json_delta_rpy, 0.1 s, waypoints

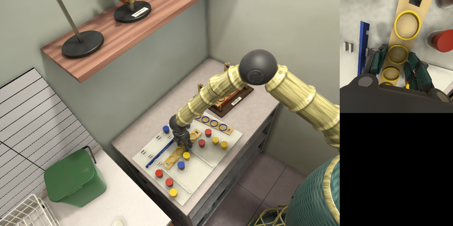R 762 29 36, -1 -5 -100, -100 4 0, 53. Base. Camera 274 438 1123, 51 -38 -77, -74 -65 -16

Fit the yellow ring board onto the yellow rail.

{"arm": {"position": {"x": -0.1, "y": 0.1, "z": -0.1}, "grip": 0.36}, "base": {"forward": 0.1, "left": 0.0, "turn_left": 0.0}}
